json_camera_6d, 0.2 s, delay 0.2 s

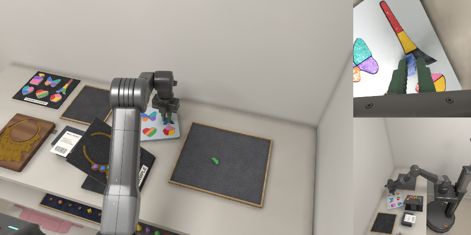R -45 6 1435, 2 68 73, 95 23 -23, 14. Base. Camera 1084, -2 -68 -73
{"arm": {"position": [-0.045, 0.006, 1.435], "rotation": [0.326, -0.695, 0.641, 0.945, 0.227, -0.234], "gripper": 0.014}, "base": [0.000, 0.000, 0.000]}

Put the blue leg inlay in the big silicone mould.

{"arm": {"position": [-0.044, 0.010, 1.439], "rotation": [0.324, -0.696, 0.641, 0.946, 0.226, -0.233], "gripper": 0.009}, "base": [0.000, 0.000, 0.000]}
